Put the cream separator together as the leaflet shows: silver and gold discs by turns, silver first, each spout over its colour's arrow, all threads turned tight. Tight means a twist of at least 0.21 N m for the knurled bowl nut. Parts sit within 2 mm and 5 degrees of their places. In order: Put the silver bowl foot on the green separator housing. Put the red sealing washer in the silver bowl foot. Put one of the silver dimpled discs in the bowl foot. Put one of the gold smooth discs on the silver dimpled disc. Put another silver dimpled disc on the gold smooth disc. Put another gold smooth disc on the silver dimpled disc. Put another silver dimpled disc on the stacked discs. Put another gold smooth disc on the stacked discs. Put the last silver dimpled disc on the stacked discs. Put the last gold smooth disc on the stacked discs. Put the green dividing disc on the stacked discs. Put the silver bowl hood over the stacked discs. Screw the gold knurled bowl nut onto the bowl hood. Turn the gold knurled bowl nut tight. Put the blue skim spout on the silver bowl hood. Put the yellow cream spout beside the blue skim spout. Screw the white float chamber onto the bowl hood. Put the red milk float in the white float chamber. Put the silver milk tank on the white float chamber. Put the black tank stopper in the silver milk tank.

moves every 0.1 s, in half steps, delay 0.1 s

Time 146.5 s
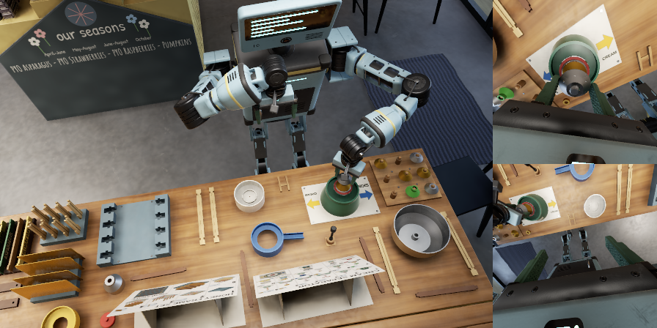C556 R506745463500600500401500485110e437726460 L572826447500600501419499558057e632754493

L500548500e495518493
L500532500500500500511
L500516500
hold
hold
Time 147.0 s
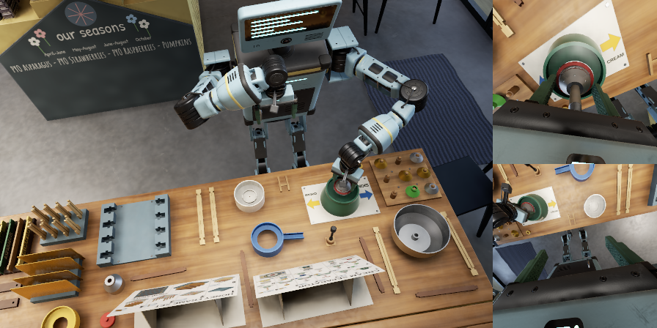C556 R506745463500600500401500485110e438726460 L573837447500600501419499558068e631758491

hold
hold
L500484500
L500464500
L500438500
L503422503
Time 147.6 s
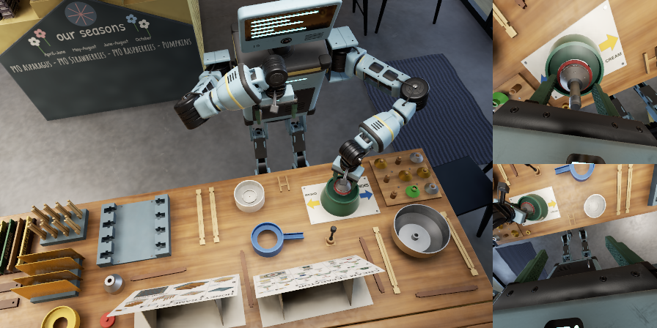C556 R506745463500600500401500485110e438726460 L573830447500600501418499558068e632755492

L519422514500498500500e519460524
L538440527500494500500e535464541
L556484543500492500500
L569526553500490500500
L575546557500490500500
